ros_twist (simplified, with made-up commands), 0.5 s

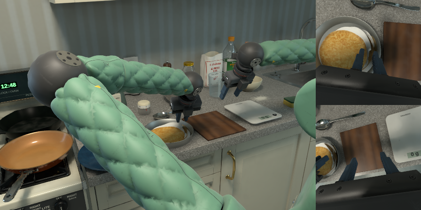R 568 -342 155, 46 -16 -87, -34 -94 0, 60. L 673 -172 74, 43 -25 -87, -49 -87 0, 22. Base. Camera -18 564 561, 69 -61 -39, -67 -74 -4

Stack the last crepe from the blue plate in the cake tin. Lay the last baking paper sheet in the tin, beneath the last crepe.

right_twist: {linear: {x: 0.001, y: 0.000, z: -0.001}, angular: {x: 0.00, y: 0.00, z: 0.00}}
right_gripper: {position: 0.060}
left_twist: {linear: {x: 0.000, y: 0.001, z: 0.003}, angular: {x: 0.00, y: 0.00, z: 0.00}}
left_gripper: {position: 0.022}
cmd_vel: {linear: {x: 0.000, y: 0.000}, angular: {z: 0.000}}
